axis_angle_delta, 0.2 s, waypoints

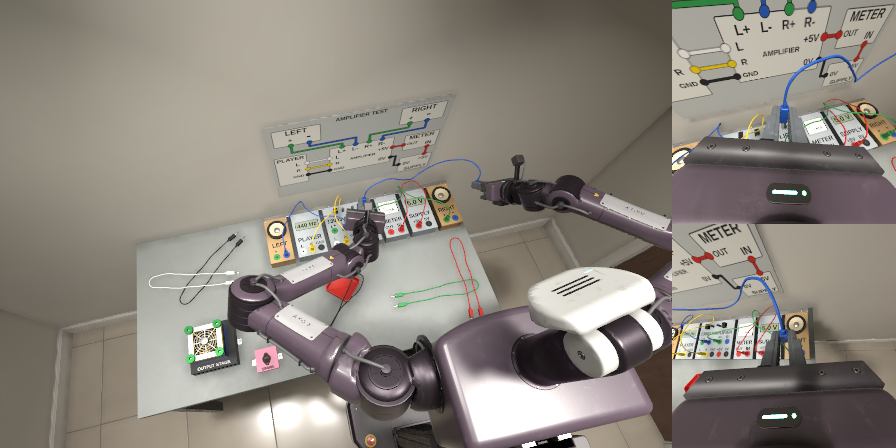R 581 -239 1079, 67 23 -71, 12 -97 -20, 11. L 601 116 1054, 88 -20 -43, -27 -96 -9, 11. Base. Camera 42 317 2067, 44 -9 -89, -19 -98 0

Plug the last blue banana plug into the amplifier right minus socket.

right position: 2.5 0.8 1.1; rotation: -0.79 -0.60 0.14 10.1; gripper: 0.0
left position: 1.2 1.0 2.3; rotation: -0.70 -0.71 0.11 10.1; gripper: 0.0
base: 0.0 0.0 0.0
